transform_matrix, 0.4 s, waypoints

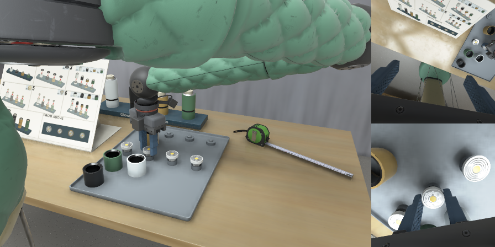R 639 -162 40, 0 0 -100, -57 -82 0, 35. L 618 173 482, 0 0 -100, 0 -100 0, 110. Camera -150 -400 511, 89 14 -43, 16 -99 1
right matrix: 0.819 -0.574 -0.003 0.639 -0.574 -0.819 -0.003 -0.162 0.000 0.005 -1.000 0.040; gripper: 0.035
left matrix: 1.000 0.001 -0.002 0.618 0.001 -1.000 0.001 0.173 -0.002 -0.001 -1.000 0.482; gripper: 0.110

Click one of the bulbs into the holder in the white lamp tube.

right matrix: 0.819 -0.574 -0.002 0.640 -0.574 -0.819 -0.003 -0.162 0.000 0.004 -1.000 0.043; gripper: 0.024
left matrix: 1.000 0.001 -0.002 0.619 0.001 -1.000 0.002 0.173 -0.002 -0.002 -1.000 0.482
